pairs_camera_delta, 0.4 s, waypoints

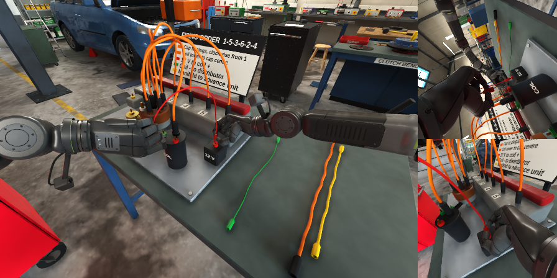R 19 1 547, -72 61 33, -21 -65 73, 1, tips 18 34 107, 19 56 108, 6 45 63, -10 43 56, -22 42 51. L -120 -12 421, 45 -29 84, -88 -30 37, 1, tips 18 -35 106, 19 -56 108, 7 -45 63, -10 -43 56, -22 -42 51. Base. Head 0 30. Camera 448, 0 -77 -64

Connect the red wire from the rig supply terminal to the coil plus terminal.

R: position x=+0 y=+13 z=+7 rotation rx=-0.1 ry=+0.1 rz=-0.1 grip=-1 thumb thumb_x=+3 thumb_y=+27 thumb_z=-19 index index_x=+5 index_y=-24 index_z=-21 middle middle_x=+0 middle_y=+0 middle_z=+0 ring ring_x=-1 ring_y=+0 ring_z=+0 little little_x=+0 little_y=+0 little_z=+0 | L: position x=+0 y=+0 z=+0 rotation rx=-0.1 ry=-0.1 rz=+0.0 thumb thumb_x=+1 thumb_y=-8 thumb_z=-4 index index_x=+1 index_y=+8 index_z=-4 middle middle_x=+0 middle_y=+1 middle_z=+1 ring ring_x=+0 ring_y=+0 ring_z=+0 little little_x=+0 little_y=+0 little_z=+0 | base forward=+0 left=+0 turn_left=+0.0 | head pan=-0.1 tilt=+0.1
